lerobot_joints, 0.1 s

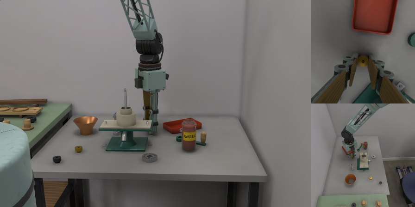R joints 62 67 74 0 39 -137, 478 -832 33, 0 0 -100, -97 26 0, 27. Torso joints 150. Base. Camera -550 45 512, 72 -64 -27, -66 -75 -1
{"j1.pos": 61.7, "j2.pos": 67.1, "j3.pos": 74.3, "j4.pos": 0.0, "j5.pos": 38.6, "j6.pos": -136.7, "grip.pos": 15, "t1.pos": 149.7, "forward.pos": 0.0, "left.pos": 0.0, "turn_left.pos": 0.0}

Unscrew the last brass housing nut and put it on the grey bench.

{"j1.pos": 61.7, "j2.pos": 67.2, "j3.pos": 74.2, "j4.pos": -0.1, "j5.pos": 38.6, "j6.pos": -136.7, "grip.pos": 22, "t1.pos": 149.6, "forward.pos": -0.1, "left.pos": 0.0, "turn_left.pos": 0.0}
